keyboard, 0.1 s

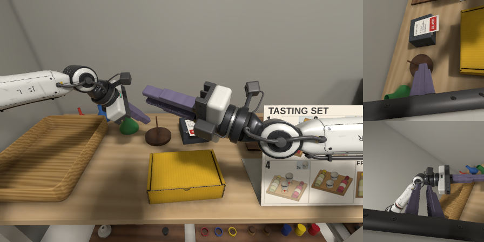R -66 162 341, -89 -9 45, 11 91 41, 16. L -131 343 516, 44 77 46, 32 34 -88, 0. Base. Camera 500, 0 56 83, 100 0 0

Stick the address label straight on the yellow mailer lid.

R> d6 r10 w15 k2 e4 j3 L> z4
